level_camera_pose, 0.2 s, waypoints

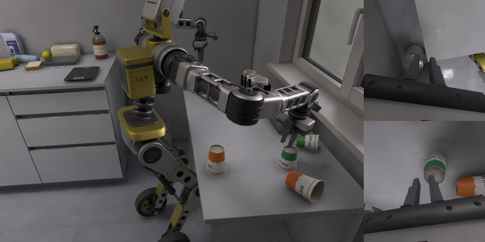R 367 585 806, -9 99 11, 61 14 -78, 19. L 94 509 1551, 0 100 0, -37 0 -93, 20. Base. Camera 1431, -2 51 86, 100 4 0
R592646452491599511561514422019 L523627638500600500463500407020 B500500500

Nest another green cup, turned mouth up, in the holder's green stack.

R591650452491599511562514423019 L524627638500600501463500407020
